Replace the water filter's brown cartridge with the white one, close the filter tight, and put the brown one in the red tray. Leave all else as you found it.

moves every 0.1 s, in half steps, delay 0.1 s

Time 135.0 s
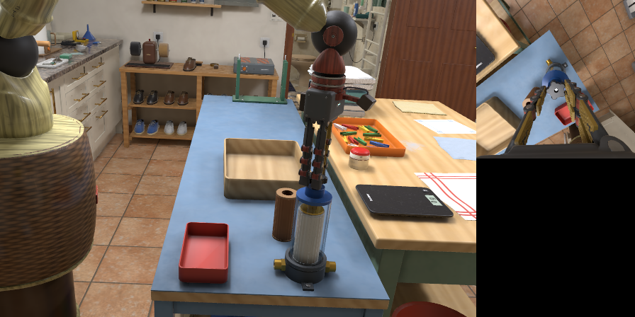C522 R545586451500600500447500415042e453471472

hold
hold
R496498502500502498500
R498498500500536498500
R498498500500580500500
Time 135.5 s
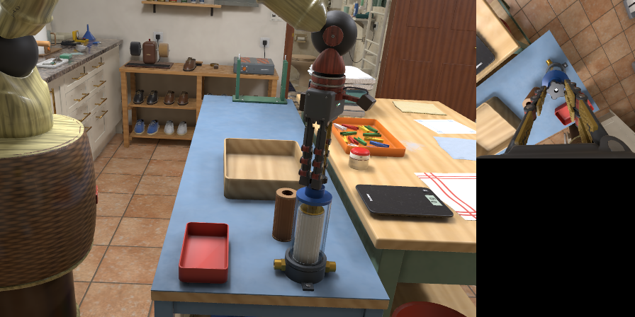C522 R545586451500600500447500415041e453471472

R498498500500604500500
R496498500500610498500
R496498498500610498500
R494498497500612500500
R494498497500612500500
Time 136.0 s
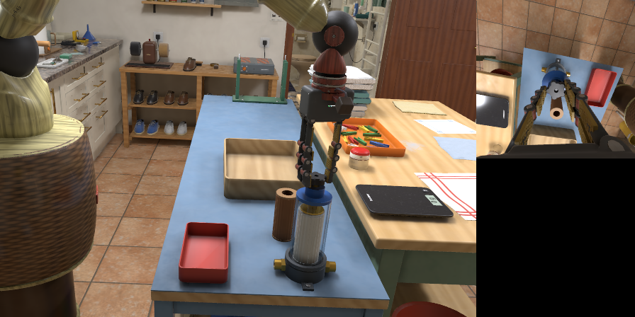C522 R546586451500600500401500486041e453471472

R492498497500612498500
R492498497500610498500
R490498497500610500500
R490498499500612500500
R488498499500612500500
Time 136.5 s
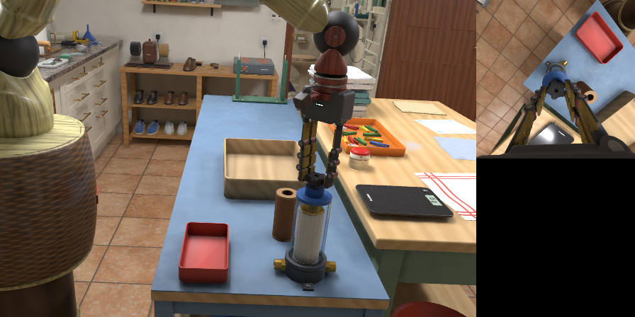C522 R546586450500600500435500576041e453471472

R488498501500612500500
R488498501500610500500
R488498503500610500500
R488498503500612502500
R488498505502612502500
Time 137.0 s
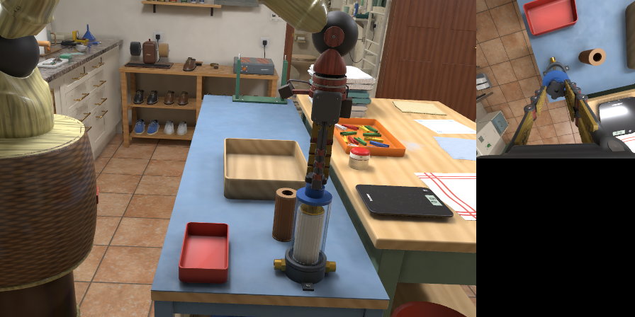C522 R546586450500600500530500595041e453470472

R488498505502610500500
R490498505502610500500
R489498507502612500500
R491498507502612500500
R491498507502610498500
